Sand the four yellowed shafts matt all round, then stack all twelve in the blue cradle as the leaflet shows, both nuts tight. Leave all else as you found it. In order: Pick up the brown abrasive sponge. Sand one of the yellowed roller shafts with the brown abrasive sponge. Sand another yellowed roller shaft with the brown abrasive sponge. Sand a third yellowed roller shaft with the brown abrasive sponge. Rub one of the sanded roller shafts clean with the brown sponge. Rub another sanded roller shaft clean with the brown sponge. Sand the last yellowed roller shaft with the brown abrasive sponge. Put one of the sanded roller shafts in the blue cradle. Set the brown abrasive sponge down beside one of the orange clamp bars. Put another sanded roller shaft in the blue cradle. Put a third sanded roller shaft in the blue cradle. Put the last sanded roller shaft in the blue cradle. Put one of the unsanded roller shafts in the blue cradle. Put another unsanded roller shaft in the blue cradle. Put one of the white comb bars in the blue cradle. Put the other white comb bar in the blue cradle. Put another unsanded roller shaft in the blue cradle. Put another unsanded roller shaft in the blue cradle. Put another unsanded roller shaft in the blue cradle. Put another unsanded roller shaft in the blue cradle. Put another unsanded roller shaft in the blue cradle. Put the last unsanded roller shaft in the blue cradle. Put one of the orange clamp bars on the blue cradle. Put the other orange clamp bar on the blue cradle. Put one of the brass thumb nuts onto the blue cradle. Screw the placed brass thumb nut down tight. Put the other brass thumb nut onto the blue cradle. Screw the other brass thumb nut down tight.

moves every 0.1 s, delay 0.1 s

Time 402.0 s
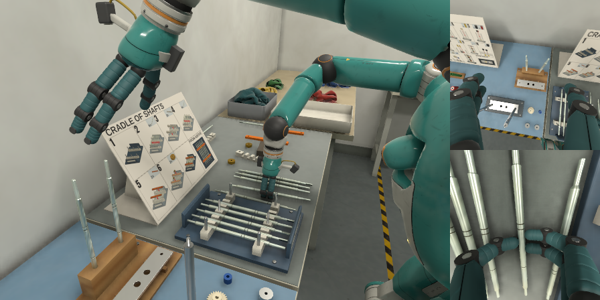C526 R538642449500600500468500405008t500482629i512507630m488506631e583550500 L462539352449585510526505596126t500575646i512426646m488426646e550506303

Rt500513494i500494495m500493495
Rt500519489i500489492m500488491
Rt500519488i500487491m500486490
Rt500518489i500486492m500485491
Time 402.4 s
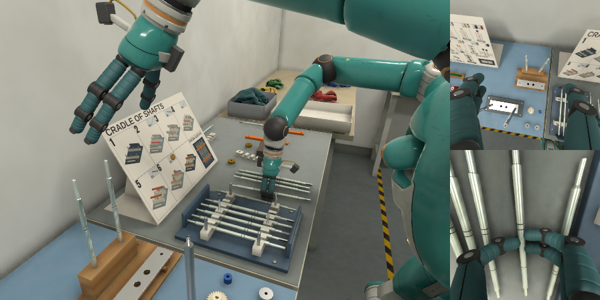C526 R538642450500600500468500405003t500486628i512506629m488506629e583550500 L462539352449585510526505596126t500575646i512426646m488426646e550506303

hold
Ri500485491
Rm500484490
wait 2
R500499501
R500495501
R500485500
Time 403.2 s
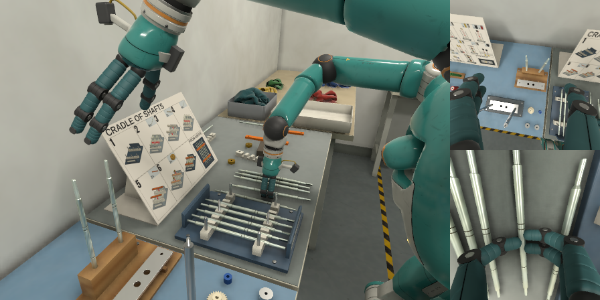C526 R539642450500600500468500405002t500486628i512506630m488505630e583550500 L462539352449585510526505596126t500575646i512426646m488426646e550506303

R499473498
R496459494498501501500
R493447490496501501500e505471502
R491440488496501501500e505467500
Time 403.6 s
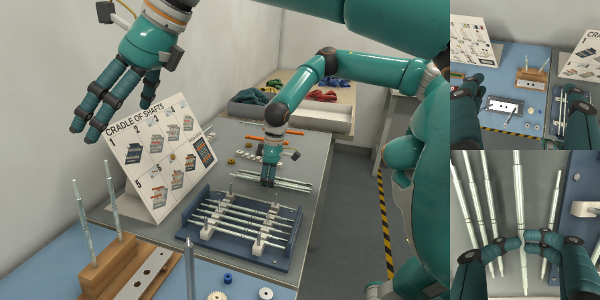C526 R537625448499600497468497405002t500486629i512506630m488505630e585540501 L462539352449585510526505596126t500575646i512426646m488426646e550506302

R489442484495501502500e503473497
R482460474491501503500e497488493
R475480464488502505500
R474508462487502505500
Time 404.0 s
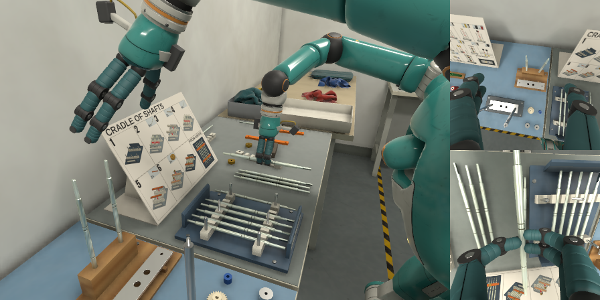C526 R530607436494599485466484407002t500486629i512506630m488505630e584534498 L462539352449585510526505596126t500575646i512426646m488426646e550506303

R475526466488502505500
R483532476491502503500
R490526486495501502500
R495516494e497509496
